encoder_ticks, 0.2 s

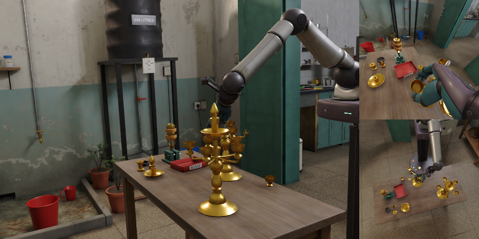R joints 2 53 4 75 128 -67 -17, 644 -144 228, 39 -24 -89, -57 -82 -3, 34, tips 15 22 124, 24 71 125, 6 71 125, -10 43 56, -22 42 51. Torso joints 736. Base. Camera 1190 1016 462, -34 -93 -15, -94 35 -5
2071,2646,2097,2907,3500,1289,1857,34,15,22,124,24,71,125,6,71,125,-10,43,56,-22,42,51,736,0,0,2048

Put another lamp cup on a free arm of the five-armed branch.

2071,2646,2097,2907,3500,1289,1857,33,15,21,124,24,72,125,6,71,125,-11,43,56,-21,42,51,736,0,0,2048
